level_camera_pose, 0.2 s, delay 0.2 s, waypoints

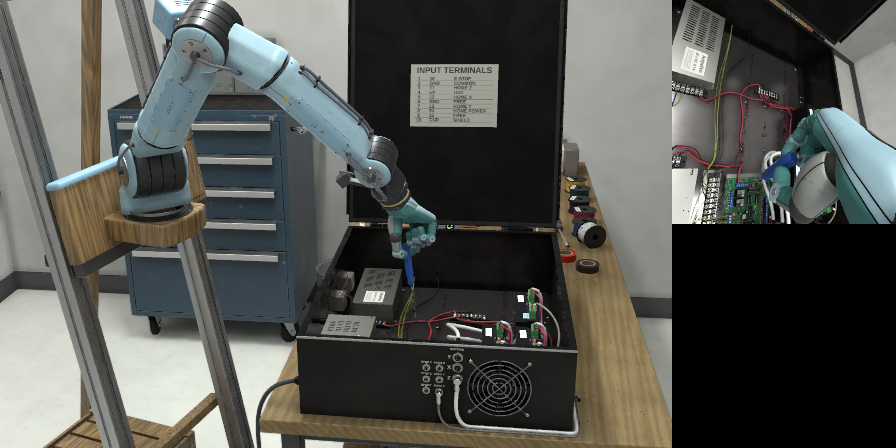R 124 654 1610, 3 98 -18, 63 12 77, 3, tips 17 33 106, 18 58 107, 6 44 67, -10 42 60, -22 41 55. Camera 1633, -1 34 94, 100 3 0
R531664652503598482563512577003t500500500i500500500m500500500r500500500l500500500

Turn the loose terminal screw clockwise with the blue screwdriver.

R525671640507598480550514586001t500501500i501496498m500501499l501500500
